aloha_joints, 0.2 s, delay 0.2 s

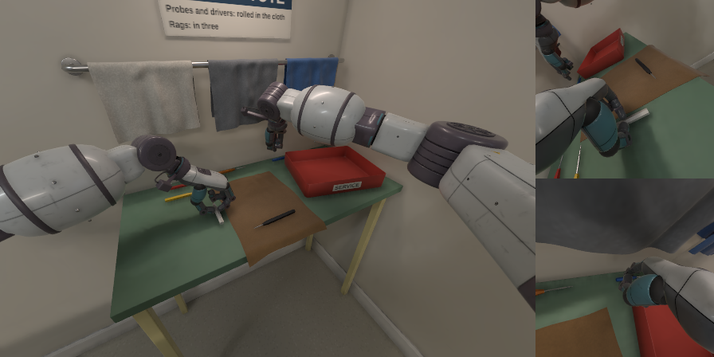R joints 124 38 -81 77 56 -86 72, 956 -265 75, -7 5 -100, 83 -55 -9, 0, tips 44 95 117, 40 136 150, 7 50 80. L joints 115 37 -79 97 93 -59 -20, 763 -11 11, 1 0 -100, -23 97 -1, 0, tips 24 -43 133, 28 -69 136, 9 -55 81. Torso joints 268. Base. Head -17 33. Camera 266 -26 437, 80 -25 -54, -29 -96 0
[2.008, 0.637, -1.379, 1.694, 1.623, -1.038, -0.352, 0.00, 0.024, -0.043, 0.133, 0.028, -0.069, 0.136, 0.009, -0.055, 0.081, 2.160, 0.663, -1.417, 1.348, 0.975, -1.505, 1.253, 0.00, 0.044, 0.095, 0.117, 0.040, 0.136, 0.150, 0.007, 0.050, 0.080, 0.268, 0.000, 0.000, 0.000, -0.297, 0.576]

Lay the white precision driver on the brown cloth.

[2.026, 0.632, -1.362, 1.695, 1.634, -1.063, -0.339, 0.00, 0.025, -0.047, 0.132, 0.028, -0.066, 0.134, 0.009, -0.055, 0.081, 2.160, 0.663, -1.417, 1.348, 0.975, -1.505, 1.253, 0.00, 0.045, 0.095, 0.118, 0.040, 0.136, 0.150, 0.007, 0.050, 0.080, 0.268, 0.000, 0.000, 0.000, -0.297, 0.575]
